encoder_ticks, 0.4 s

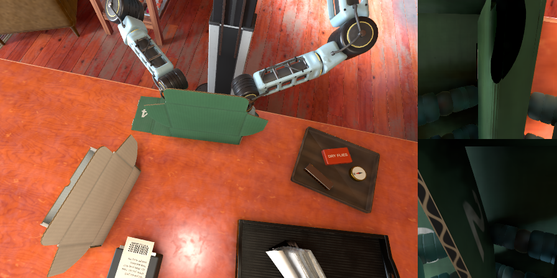R joints 40 22 -62 83 45 -87 -46, 460 -101 -6, 1 0 -100, -10 100 0, 0, tips 18 -6 107, 19 8 107, -19 7 105, -19 -7 105. L joints 59 31 -90 90 60 -80 -21, 434 127 -3, 0 10 -100, -11 99 10, 4, tips 19 8 107, 19 -13 106, -19 -13 105, -19 7 106. Torso joints 850. Base. Camera 826 76 744, -38 -7 -92, -22 98 2
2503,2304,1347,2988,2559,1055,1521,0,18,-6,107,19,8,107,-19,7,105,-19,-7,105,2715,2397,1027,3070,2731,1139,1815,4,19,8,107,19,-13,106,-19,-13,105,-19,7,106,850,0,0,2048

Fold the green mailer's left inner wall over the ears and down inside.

2504,2295,1344,2962,2561,1062,1511,0,19,-2,105,19,2,105,-19,1,104,-19,-2,104,2702,2381,1019,3032,2725,1155,1802,5,19,8,108,19,-13,107,-19,-14,107,-19,7,107,847,0,0,2048
